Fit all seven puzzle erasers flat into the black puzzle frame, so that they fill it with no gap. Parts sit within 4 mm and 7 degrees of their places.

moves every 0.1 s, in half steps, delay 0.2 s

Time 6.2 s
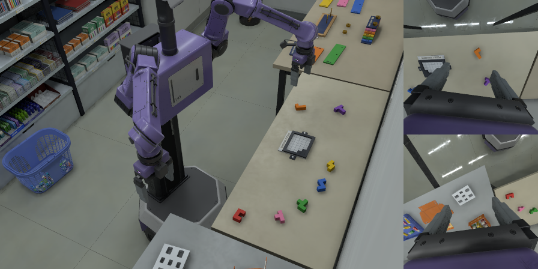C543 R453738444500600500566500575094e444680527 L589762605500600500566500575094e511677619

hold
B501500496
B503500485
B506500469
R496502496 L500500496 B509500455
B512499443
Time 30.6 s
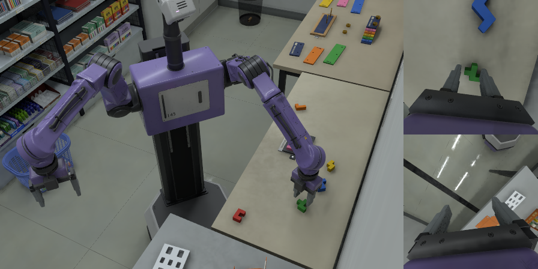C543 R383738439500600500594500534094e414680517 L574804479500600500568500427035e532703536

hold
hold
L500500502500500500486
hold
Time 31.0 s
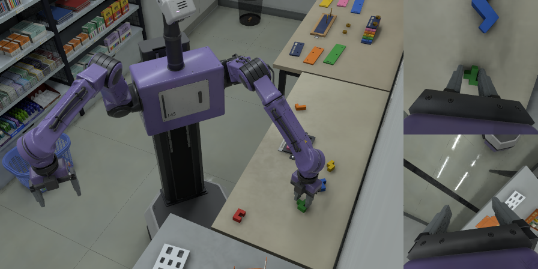C543 R383738439500600500594500534094e414680517 L574806479500600500568500427036e533704536

hold
L500500500
L500500500500500500494
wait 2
L500484500
L500468504
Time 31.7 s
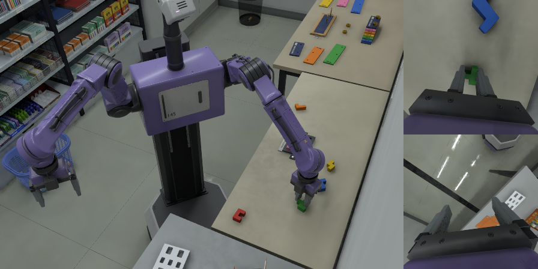C543 R383738439500600500594500534094e414680517 L574806479500600500568500427027e533704536

L501456524500496500500
L503456552500492500500
L507458584500488500500e479442541
L511464610500488500500e477436552
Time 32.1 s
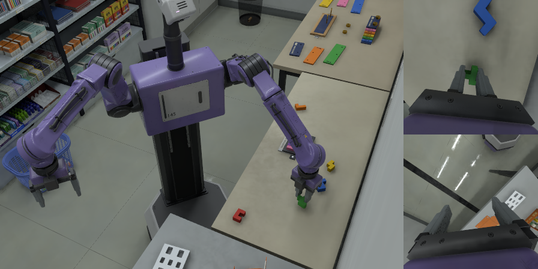C543 R383738439500600500594500534094e414680517 L574801482500600500569500427027e532701538

L512472626502486500500e480438557
L512480631502486500500e486442559
L512488633502484502500e490450557
L512494633502484502500
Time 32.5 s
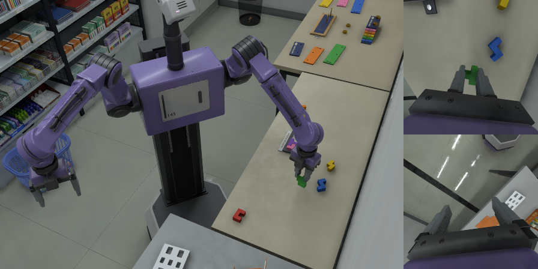C543 R383738439500600500594500534094e414680517 L576795501501600499574499433027e528690547

L512498635502484500500
L512502635502484500500
L510506634502484500500e505470552
L510510634502486500500e511476547
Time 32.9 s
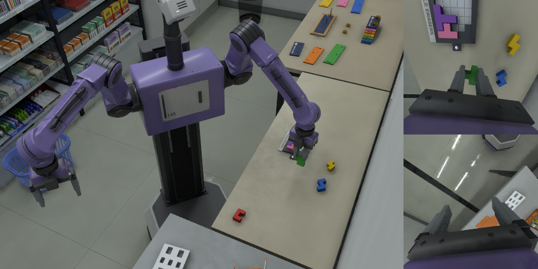C543 R383738439500600500594500534094e414680517 L578794528500600499582499442027e527679560

L510514628502486500500e517480543
L511518620502486500500e524486539
L508522598502488500500e526492528
L507522574502492500500e525498518
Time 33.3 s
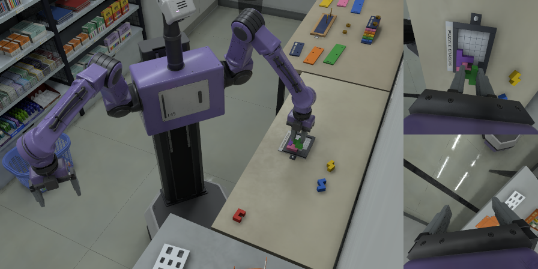C543 R383738439500600500594500534094e414680517 L580796551500600500586500450027e530675569

L505516542e518500507
L503510518500498500500e512502499
L500506504e506502496
Le502502498
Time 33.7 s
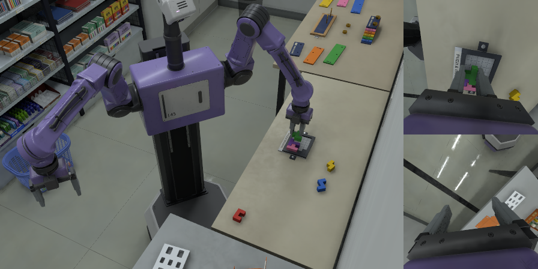C543 R383738439500600500594500534094e414680517 L581799561500600500588500453027e534675571

hold
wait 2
L500502500
L500504500
L500508500
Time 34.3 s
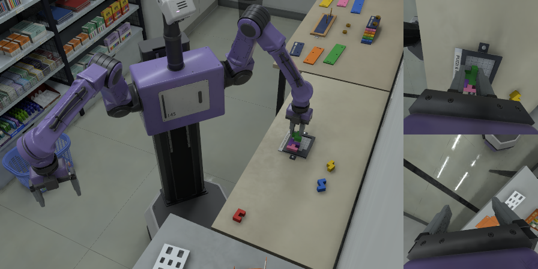C543 R383738439500600500594500534094e414680517 L581799561500600500588500453027e534675571

L502512500
L500514500
L500514500
L500514500500500498500
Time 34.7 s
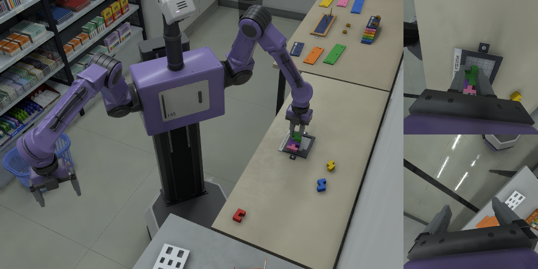C543 R383738439500600500594500534094e414680517 L581801561500600500588500453027e537676570

L500512500
L498512500
L496512498
L496510498
